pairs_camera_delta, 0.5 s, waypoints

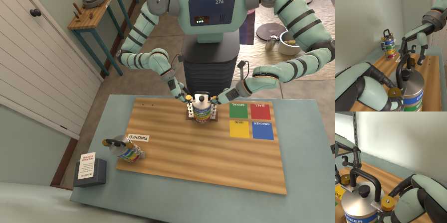R 91 -63 709, 71 36 61, -6 89 -46, 19, tips 12 18 105, 13 62 105, 6 37 56. L 200 -55 677, -20 3 98, 77 -61 17, 9, tips 14 -24 104, 13 -54 105, 5 -38 53. Base. Camera 775, -19 -47 -86

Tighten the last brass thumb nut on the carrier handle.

R: position x=-1 y=+1 z=-5 rotation rx=-5.9 ry=-11.7 rz=-23.4 grip=-5 thumb thumb_x=+0 thumb_y=+5 thumb_z=+0 index index_x=+0 index_y=-5 index_z=+1 middle middle_x=-1 middle_y=+0 middle_z=+6 | L: position x=+1 y=+0 z=-2 rotation rx=+0.1 ry=+0.0 rz=-0.1 grip=-9 thumb thumb_x=+1 thumb_y=-16 thumb_z=-5 index index_x=+3 index_y=+17 index_z=-6 middle middle_x=+0 middle_y=+0 middle_z=+0 | base forward=+0 left=+0 turn_left=+0.0
